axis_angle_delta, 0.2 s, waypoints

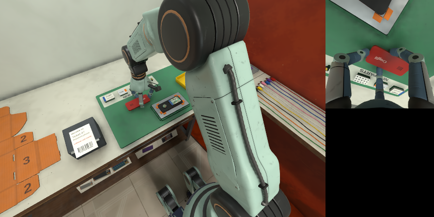R 493 3 823, 0 0 -100, 0 100 0, 53, tips 0 -35 146, 31 17 146, -30 16 146. Base. Camera 46 171 1384, 50 -32 -81, -53 -84 0

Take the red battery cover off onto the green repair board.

position: 0.0 0.0 0.0; rotation: 0.39 -0.92 0.00 0.1; gripper: 3.9; thumb: 0.0 1.3 -0.4; index: -1.8 -1.1 -0.7; middle: 1.8 -0.8 -0.6
base: 0.0 0.0 0.0
